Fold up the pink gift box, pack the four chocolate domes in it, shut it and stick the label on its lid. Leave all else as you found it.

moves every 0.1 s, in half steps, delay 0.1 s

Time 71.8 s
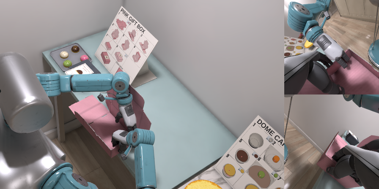C548 R511823458500600500438500578001t515543623i522558625m504559625e532784371 L514810476488599512438483576074t515498625i521408625m505410624e437765488

hold
Lm498497503
hold
Rt502517493i498487495m500494498 L494520508m498496503
Rt502513495i498489496m500496498 L494524508
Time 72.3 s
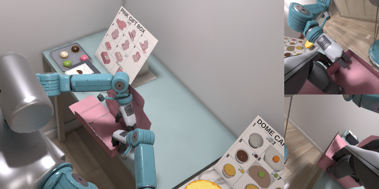C548 R511823458500600500438500578001t515543623i522558625m504559625e532784371 L514809476488599511438484577074t515498625i521408625m505410625e437765489

Rt501510496i499491497 L493528509m498495503
Rt501508497i500492497m501497498 L493532509
Rt501506498i500493498 L493534512
Rt501505498i500494498m500497499 Lm498494503
Rm500498499
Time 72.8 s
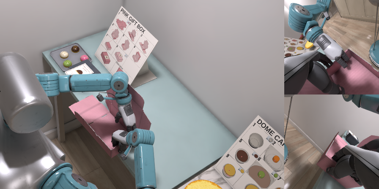C548 R511823458500600500438500578003t515542623i521559625m504560625e532784371 L514810476490599511438485577074t515498625i521408625m505410625e436766489

Rt501505498i500495498
Rt501505499 Lm498494503
Rt501504499i499496499 Lm497493502
Rm500499500
hold
Lm497493503
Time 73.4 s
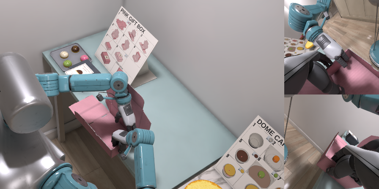C548 R511822458500600500438500578004t514541624i521559625m504560625e532784371 L514810476490599510438486577075t515498625i521408625m505409625e436766489

Rm500498499
Li500501500
Lm497492503
Rt502504499
Li500502501
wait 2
R506500502 Li500502500
hold
Lm496491503
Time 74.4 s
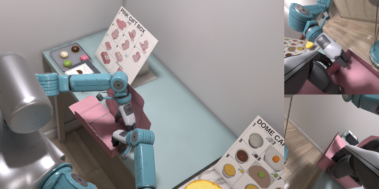C548 R511822458500600500438500578004t515541624i521559626m504560625e532784371 L514810476490599510438486577075t515498625i521408626m504409625e436766489

R503500502t501504499
hold
Rt501507498i500494498 L495530509m497491502
Rt502515494i500489496m500495498 L494518511i500499500
R506500499500502500500t503523490i499483493m500492497 L494502511507498511500
R514500485500508500500 L504490498505506509500
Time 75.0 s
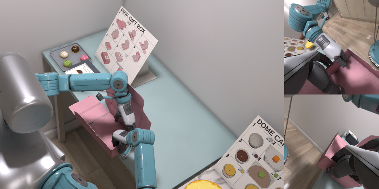C548 R511822458500600500438500578002t515542624i521558625m504560625e532784371 L513809477489599511438485577076t515498625i521409626m504405626e436766489

R521500473500514500500t503522490 L512482484505514506500m498496500
R516500477500512500500 L512484481e523472490
L505492491503504502500m502506499e511482499
R500502500 Lm503508499
Lm502507499
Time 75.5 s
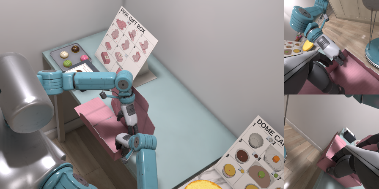C548 R514822454500600500444500583001t515542624i521557625m504559625e533784365 L515806475487598514444481580077t515498625i521409626m502403627e440761488

Lm501503499
L500500500
hold
R496502499
hold
R498502499
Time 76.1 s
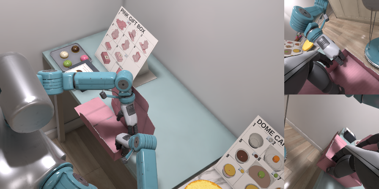C548 R514822454500600500444500583001t515542624i521558625m504559625e533784365 L515806475486598514444480580075t515498625i521409626m504408625e440761488

hold
hold
Rt502512496i500492497m500496499 L477498520495482496500t500497500i500503500m500505500
Rt500499500i500499500m500499500 L449496539491464493500
Ri500501500m500501500 L435496551486452492500t500497500i500503500m500505500
Rt500499500i500502500m500502500 L436496550485448491500t500497500i500503500m500504500
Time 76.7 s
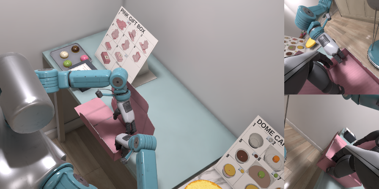C548 R514822454500600500444500583003t515541624i521558625m504560625e533784365 L510806478487599510434484573070t516496625i521411626m504412625e432765493

Rt500499500i500503500m500503500 L439498546485444491500t500497500i500503500
R500498500t500498500i500503500m500503500 L438498548486444489500t500497500i500503500
R500476500t500489500i500508500m500508500 L437500552485442491500t499500500i500499500
R500454500t501483500i500513500m500513500 L438502558485440491500t500495500i500503500m500502500
R500444500t501480500i500516500m500516500 L443510567485440491500t500499500i500501500m500500499
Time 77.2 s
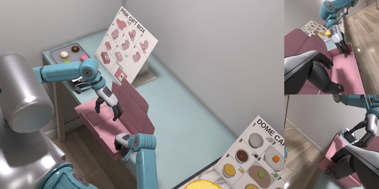C548 R514821454500600500444500583013t514536624i521563625m504565625e533784365 L494805491497600492406499533063t515493625i521414626m504416626e405775503

R498446503499504502500t500480500i500517500m500517500 L450516575483440492500t500496500i500503500m500502500
R496456512499518502500t500481500i500517500m501518500 L458522584482442494500t500500499i500500499m500499500
R490470523496532502500t500484500i500514500m501514500 L466526590484444495500
R483486532495548504500i500507500m500507500 L473532593485446496500t500501500i500499500
R479500540495558504500m500501500 L482534592485448496500
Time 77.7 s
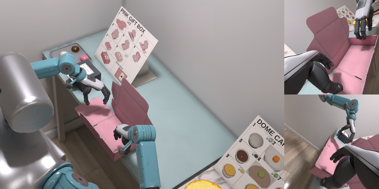C548 R513808456499600499454501589069t515506625i521589626m504591625e535781369 L482809511512597479402507479059t515490624i521416625m504416625e384780502

R480506543496562505500 L498534582488456496500
R481510541496560505500 L517534566492468497500
R488524531498548503500 L541536542496482499500
R497538523499532502500 L558534520
R507552513500516500500 L556530496
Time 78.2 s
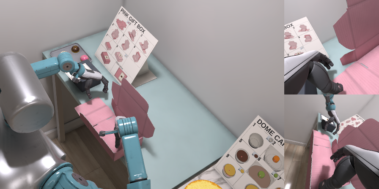C548 R508810466494600497503504600075t515502624i521591626m504592625e528786378 L484818530522594475416506447060t515491625i521415625m504416625e387782500

R511560509 L547524481503500500500
R514562505500500500500 L537520468
R510558503 L528514464
R506548499 L517508475
R501536496
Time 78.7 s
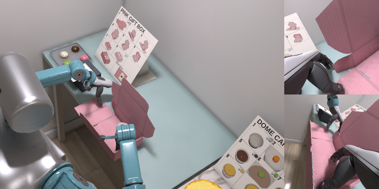C548 R511825469493600496510504599075t515502624i521591626m504592625e524791376 L496824525522594475416506446060t515491625i521415625m504416625e397784497

R499526494
L500502500
Rm500502502
hold
Rm500503503
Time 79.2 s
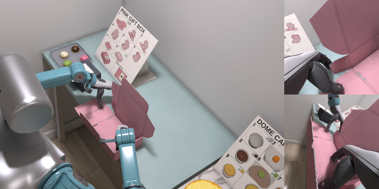C548 R511827469494600500510500599074t515502624i521591626m504590624e524792375 L496824523522594476416506446060t515491625i521415625m504416625e398785497

hold
Rm500504503
L503502502
hold
Rm499505503
hold
Rm499506503
hold
R501524493m500507503 L492502497503496502500
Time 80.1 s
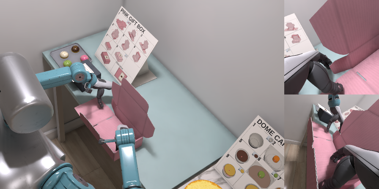C548 R511827469495600501510500599074t515502624i521591626m504590625e524792374 L496824523522594476416506446060t515491625i521415625m504416625e398785497

Rm500507502 L473502486509492507500
Rm500508502 L458500475514490511500
L459498468515488514500
L465496457508490516500
Rm500508502 L470494447498492516500e484504498
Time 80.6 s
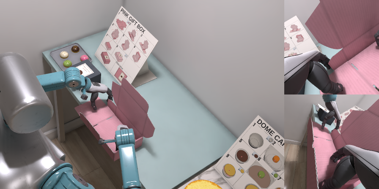C548 R511827469495600501510500599074t515502624i521591626m504591625e524792374 L488824518516598487420505440060t515491625i521415625m504416625e391787495

L482494435492492514500
L499494429489488507500
Rm500509502 L518496428491486498500
L534500433496484489500i501501500
L547506445502482481500
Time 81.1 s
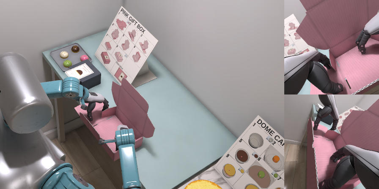C548 R511827469495600501510500599075t515502624i521591626m504591625e524792374 L486822500513598482427497432060t515491625i521415625m504416625e390791491

L555510459508482476500
L555510474511484476500
Rm499510501 L550510488510488480500
L536506500508492486500
hold
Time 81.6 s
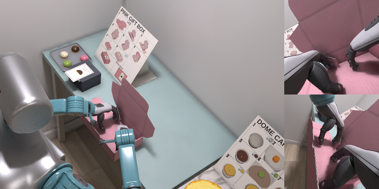C548 R511827469495600501510500599075t515502624i521591626m504591625e524792374 L500824492533594492438515423060t515491625i521416625m504416625e397799480

L491500505498504503500
L461496508491510515500
L443494522486514525500
L442492536485518529500e476464557
Rm500510502 L452476539489514524500e483460555
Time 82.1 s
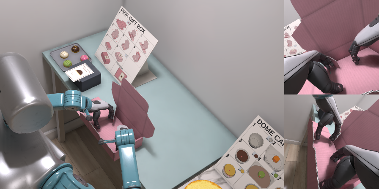C548 R511827469495600501510500599075t515502624i521591626m504592625e524792374 L492823495522596485432505427060t515491625i522416625m504416625e394797483

L467448533
L474432520502504501500
L473434512509504495500
L465446506521504486500
L452462496536504477500
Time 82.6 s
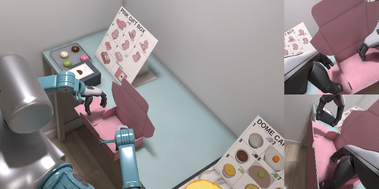C548 R511827469495600501510500599075t515502624i521591626m504592625e524792374 L482809501517598486427503431060t515491625i522416625m504416625e389789493

L444476487544506469500
L442488483548508467500
L455508486541508473500
Rm500511502 L475534490526506482500
L493556499515502491500
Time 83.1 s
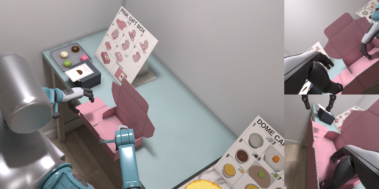C548 R511827469495600501510500599075t515502624i521591626m504592625e524792374 L470805498541589519430544444060t515491625i522416625m504416625e364791487

L508566509e490514477
L516554512
L510528510
L504508505
hold
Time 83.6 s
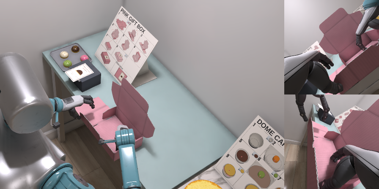C548 R511827469495600501510500599075t515502624i521591626m504592625e524792374 L471816500544587523431549447060t515491625i522416625m504416625e361793481

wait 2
L502502501
Rm499511501 L509500507498504499500
L525498520498506499500
Rm499511501 L542496527498512496500
L554496524498520493500
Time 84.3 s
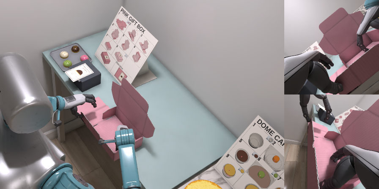C548 R511827469495600501510500599075t515502624i521591626m504592625e524792374 L475815502545587521430549448060t515491625i522416625m504416625e362793483

L564496512493530492500
L569496495485540493500
L567498481477542500500
Rm500511502 L560500468471538511500
L549506457468528521500t500499500
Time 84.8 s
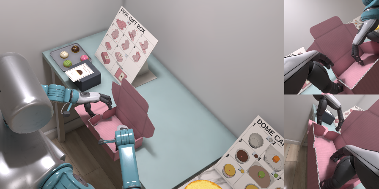C548 R511827469495600501510500599075t515502624i521591626m504592625e524792374 L491814500550586495418546466061t515491625i522416625m504416625e373785496

L534510453468518528500
L517514452471512531500e555464527
L503514457476508527500t500499500
L499510469484504518500
L498506483493502509500t501499500
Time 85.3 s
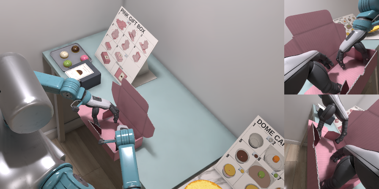C548 R511827469495600501510500599075t515502624i521591626m504592625e524792374 L496817487527591469406518470060t514491625i522416625m504416625e388774506

Rm500512501 L501500508504500495500
L503492538516496479500
L494488561527490468500
L474488566532488462500
L471492551526490470500t500501500
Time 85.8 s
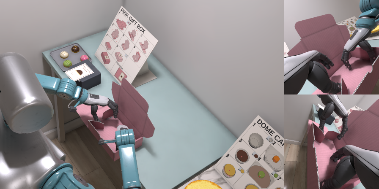C548 R511827469495600501510500599075t515502624i521591626m504592625e524792374 L495815494541589481411534470059t515490625i522416625m504416625e384776505

L485498526512494484500
L499500507504498495500
hold
hold
hold
hold
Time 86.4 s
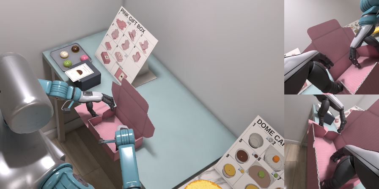C548 R511827469495600501510500599075t515502624i521591626m504592625e524792374 L492814499551585490417546470060t515490625i522416625m504416625e375780501

L502504504
Rm499512502
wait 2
Rm499512501 L474508500505480496500t500506500i500494500m500494500
L445512503512460491500t500508500i500492500m500492500
L428514505516446489500m500494500
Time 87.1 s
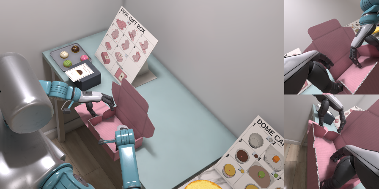C548 R511827469495600501510500599075t515502624i521591626m504592625e524792374 L491814500552585494418548467062t515492625i522415626m504414625e373783498

Rm500512501 L426512511519442489500
L425516513519442489500e458568351
L425520513516444489500e472552350
L439536521512458491500e483532381
L459556534508476496500e493516427
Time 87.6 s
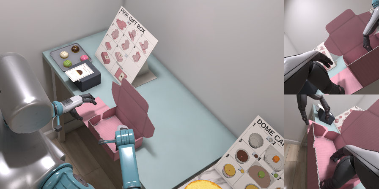C548 R511827469495600501510500599075t515502624i521591626m504592625e524792374 L471817503554578532447561442075t515498625i522408625m504408625e360802464

L483560542
L501548541
L519526540500498500500
L533508536
Rm500511501 L528484526
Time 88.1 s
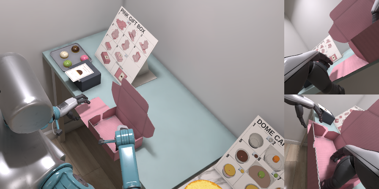C548 R511827469495600501510500599075t515502624i521591626m504592625e524792374 L467829512552575540454564439075t515498625i522408625m504408625e362804456

L511464516498502499500
L502448504495506496500
L504440498495510494500t500499500e478476551
L513436490493512492500
L519436482493512492500t500498500
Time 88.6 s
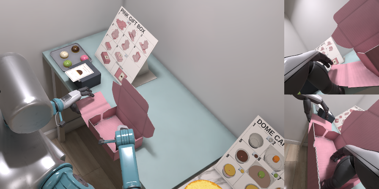C548 R511827469495600501510500599076t515502624i521591626m504593625e524792374 L471818515556575537454564439076t515499624i522408625m504408625e362802465

Rm500510502 L525440471492512491500
L530450465492512491500
L535460461493510492500
Rm500509502 L535472461493510492500
L531492466495508494500
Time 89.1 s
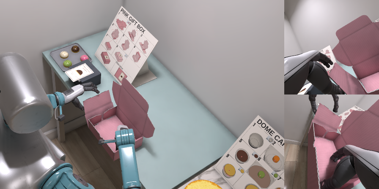C548 R511827469495600501510500599075t515502624i521591626m504593625e524792374 L477804506564572526453564440075t515498624i522408625m504408625e364800472

L522514474496506495500t501499500
L512530481
L500540487498504499500e490504480
L485542486499520504500t501501500e462476526
L470540480497542510500
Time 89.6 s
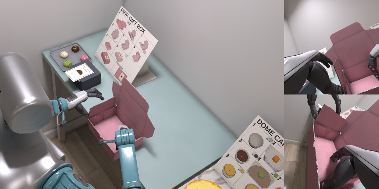C548 R511827469495600501510500599075t515502624i521591626m504592625e524792374 L482807499568570521452564440073t515497624i522408625m504408625e366802468

L458534473497536510500
L453528466496514505500t501501500
L473520456492476494500t500501500e482536405
L497512458487440485500e529572338
Rm500509501 L508502473489444484500i499500500e542558361
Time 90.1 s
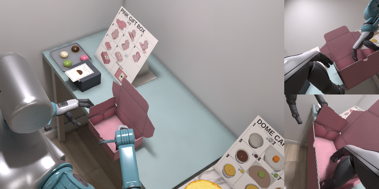C548 R511827469495600501510500599075t515502624i521591626m504592625e524792374 L473815490568573509442561446075t516498624i521408625m504408625e353796469

L506498492496472492500
hold
hold
Li501500500
hold
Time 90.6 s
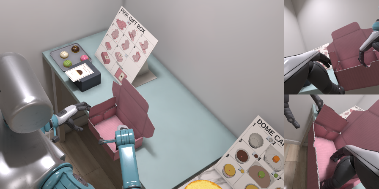C548 R511827469495600501510500599075t515502624i521591626m504592625e524792374 L473815487569569522462561431075t515498624i520408625m504408625e358804451

Rm500508502
L505500504
L520494510502496497500
L537488518506496492500
Rm500508502 L543482520510500490500
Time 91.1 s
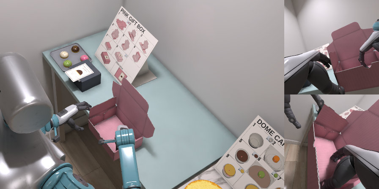C548 R511827469495600501510500599075t515502624i521591626m504592625e524792374 L475814488569568524463562431075t515498624i521408625m504408625e360804451

L535484520513508493500
L527490508514522498500
L521494496515532504500
Rm500507502 L524500486509528515500
L532504482505516526500t501496501
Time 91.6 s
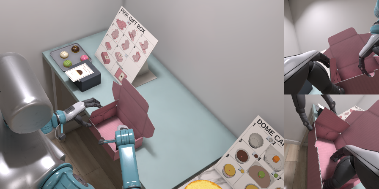C548 R511827469495600501510500599075t515502624i521591626m504592625e524792374 L483810490575563522458571443078t514501624i521408625m504408625e364805458

L537510481499506540500
L539516482494500551500t502495501i501501500e578484576
L538520487488498559500t503494501
L533524493485498562500t503495501
L525524497486500560500t502493501i500503500m500502500
